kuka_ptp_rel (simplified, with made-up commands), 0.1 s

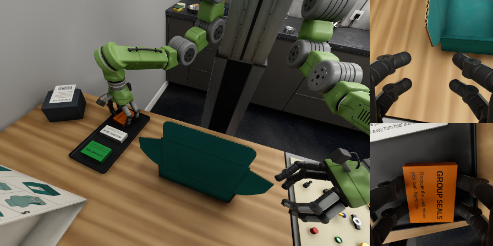R joints 29 -14 71 49 51 -136 128, 453 -404 900, 0 0 -100, -27 -96 0, 53, tips 19 -35 146, 18 34 146, -18 34 146, -18 -34 146. L joints 14 21 61 24 88 -125 43, 647 162 1039, 18 -65 -73, -98 -9 -15, 47, tips 18 32 147, 18 -32 146, -18 -33 147, -18 31 146. Torso joints 737. Base. Camera 879 -53 1427, -67 -15 -73, -30 95 9

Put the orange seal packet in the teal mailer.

R: PTP_REL {A1 0.03, A2 -0.27, A3 0.94, A4 -0.27, A5 0.50, A6 -0.71, A7 0.47}
R: GRIP(37.7)
L: GRIP(47.3)
